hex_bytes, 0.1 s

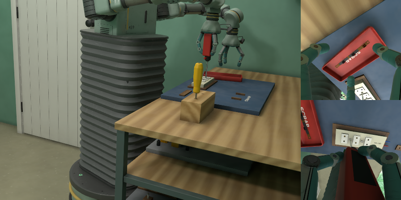R 291 207 1648, -3 100 -3, -71 -5 -70, 37, tips 0 -23 144, 30 7 146, -21 15 146. L 432 278 1800, 0 100 0, 91 0 -42, 94, tips 0 55 147, 48 -27 147, -47 -27 147. Base. Camera 1180, 2 27 96, 100 -6 0

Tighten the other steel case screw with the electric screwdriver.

8087FF7FD8028027CAD91800800800800800800800800800800800800800800800575800800800800800800800800800800800800
